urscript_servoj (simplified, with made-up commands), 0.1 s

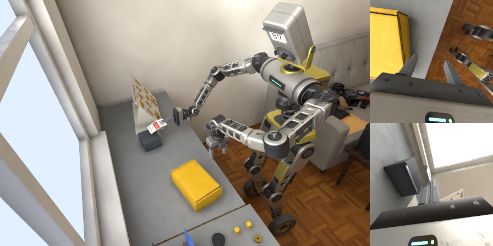R joints 54 50 -96 72 -76 -42 68, 627 -323 135, 99 15 0, 0 0 100, 0. L joints 81 22 -97 92 81 -80 -10, 437 51 131, 0 0 -100, -99 -15 0, 65. Torso joints 466. Base. Camera 791 801 1000, -20 -76 -62, -95 31 -8
right: servoj([0.9432, 0.8809, -1.6689, 1.2503, -1.3228, -0.7323, 1.1935])
right: rq_move(255)
left: servoj([1.4099, 0.3819, -1.6889, 1.6134, 1.4099, -1.3975, -0.1670])
left: rq_move(103)
set_torso([0.466])
set_base([0.000, 0.000, 0.0000])

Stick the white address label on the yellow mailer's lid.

right: servoj([0.9360, 0.8747, -1.6585, 1.2765, -1.2923, -0.7368, 1.1445])
left: servoj([1.4123, 0.4026, -1.6812, 1.6209, 1.4094, -1.3953, -0.1376])
